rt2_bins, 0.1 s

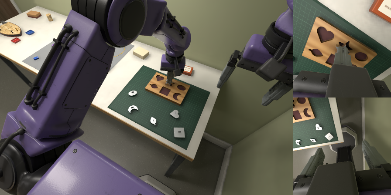R 420 -57 279, 0 0 -100, 0 -100 0, 94. L 568 175 44, 0 0 -100, 36 -93 0, 0. Camera 113 36 564, 49 28 -82, 50 -87 0

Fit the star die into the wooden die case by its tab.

0 128 128 128 128 128 128 0 130 127 128 127 127 124 255
